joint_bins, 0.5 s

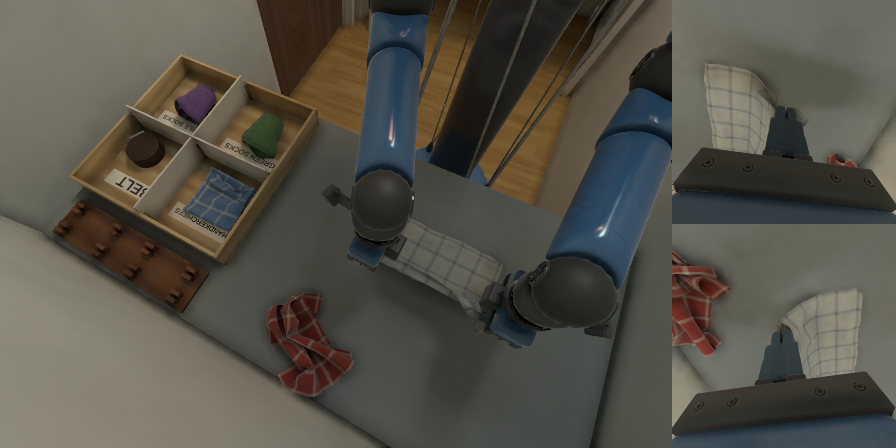R joints -22 14 75 0 -89 -68, 489 -46 136, 0 0 -100, -100 0 0, 2. L joints -5 8 83 0 -91 -85, 488 180 135, 1 0 -100, 100 0 1, 1. Torso joints 838. Base. Camera 664 9 731, -30 -22 -93, -50 86 -4

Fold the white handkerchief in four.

125 123 124 128 137 131 0 129 114 136 127 147 129 0 128 128 128 128
